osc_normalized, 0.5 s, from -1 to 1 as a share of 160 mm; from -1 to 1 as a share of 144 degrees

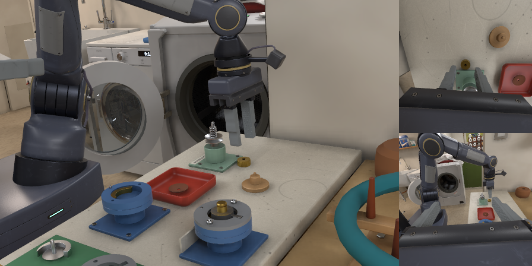R 400 -115 274, -17 97 -15, 98 17 -3, 110. L 496 285 61, 7 1 -100, -3 -100 -1, 38. Camera 975 -435 368, -60 74 -32, 79 60 -8

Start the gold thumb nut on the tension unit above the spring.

[-0.004, 0.000, 0.001, 0.000, 0.000, 0.000, -1.00, -0.003, 0.002, -0.104, -0.001, 0.021, -0.003, 0.30]
